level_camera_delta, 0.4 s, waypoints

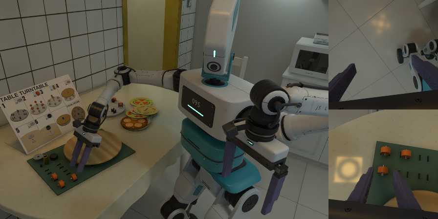R -342 750 869, -32 88 -36, -73 0 68, 44. L 227 478 490, 0 100 0, -50 0 87, 128. Base. Camera 820, 2 47 88, 100 -5 0

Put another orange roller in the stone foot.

R486538485500501500500 L500500500 B500500500
